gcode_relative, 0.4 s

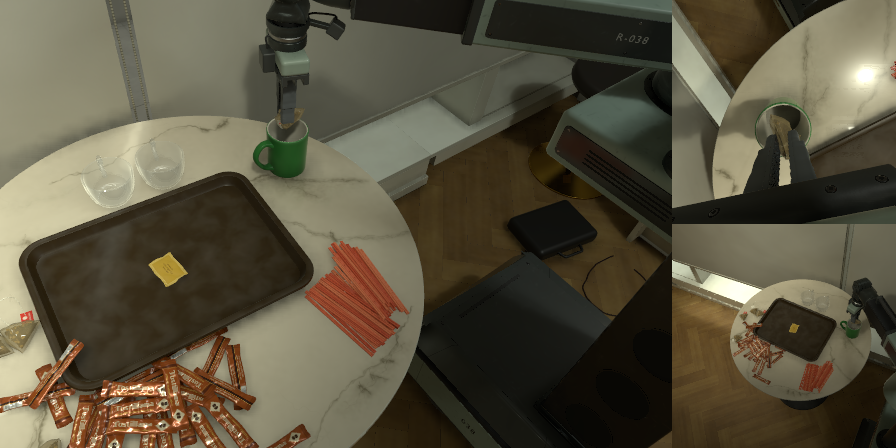R 515 481 135, 0 0 -100, -94 33 0, 13. Camera -171 959 794, 48 -45 -75, -61 -79 8

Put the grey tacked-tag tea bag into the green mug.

G91 G1 X0.1 Y-0.3 Z-19.3 A0.0 B0.0 C0.0 S12.9
